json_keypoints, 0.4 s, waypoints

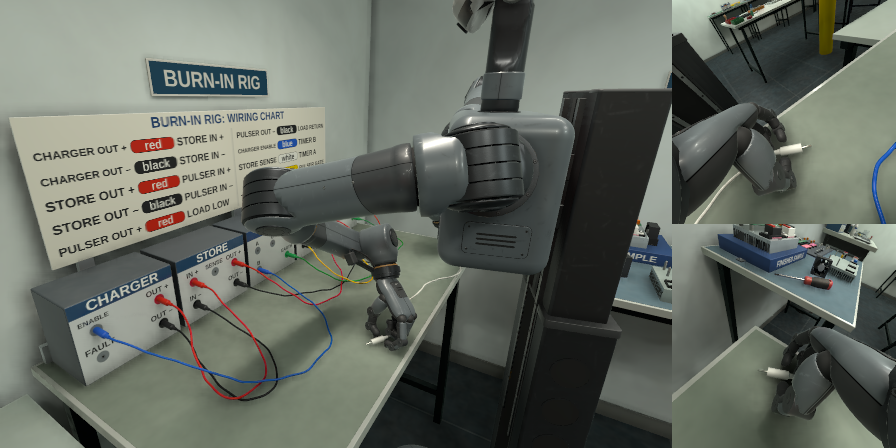R 69 -496 -2, 9 -34 -94, -99 8 -12, 12, tips 17 26 107, 26 65 107, 6 44 75, -13 41 66. L 223 58 -2, 26 21 -94, 86 -50 12, 12, tips 17 -26 107, 26 -65 107, 6 -43 75, -13 -40 66. Base. Camera 130 707 495, 27 -90 -33, -96 -29 0
{"right": {"points": [58.4, -455.5, 110.3, 85.0, -497.1, -0.2, 53.1, -494.6, -4.1], "thumb": [16.9, 25.6, 107.4], "index": [25.7, 65.0, 107.0], "middle": [5.6, 43.6, 74.7], "ring": [-13.1, 40.7, 66.4]}, "left": {"points": [192.0, 32.8, 111.4, 236.7, 50.4, 0.2, 209.3, 66.3, -3.7], "thumb": [16.9, -26.0, 107.3], "index": [25.7, -65.3, 107.4], "middle": [5.6, -43.5, 74.5], "ring": [-13.1, -40.2, 66.2]}, "base": [0.0, 0.0, 0.000]}

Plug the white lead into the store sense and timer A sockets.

{"right": {"points": [59.0, -456.1, 108.6, 83.6, -496.2, -2.5, 58.3, -494.4, -5.8], "thumb": [17.9, 30.6, 107.5], "index": [25.7, 62.0, 109.0], "middle": [5.6, 43.9, 74.1], "ring": [-13.4, 40.8, 65.9]}, "left": {"points": [191.9, 31.5, 109.3, 234.3, 50.2, -2.1, 212.9, 62.6, -5.4], "thumb": [17.1, -31.7, 107.4], "index": [25.7, -62.4, 108.4], "middle": [5.6, -43.9, 73.9], "ring": [-13.4, -40.9, 65.5]}}
